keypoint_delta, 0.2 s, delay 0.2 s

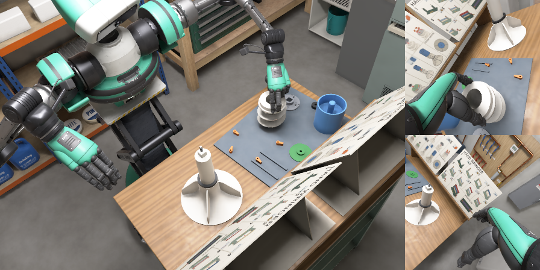R -342 689 455, 0 100 0, 86 0 -51, 96, tips 15 -12 123, 21 106 124, 4 106 125, -13 107 122, -28 104 102. L 138 961 881, 0 100 1, -8 -1 100, 85, tips 15 3 125, 23 -98 127, 6 -96 125, -10 -40 59, -21 -39 54. Base. Camera 1964, -10 79 61, 99 12 0

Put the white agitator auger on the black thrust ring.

R500500500 L481438474500501486499500515t501463500i499514502m500519498r500499498l500499498 B500500500
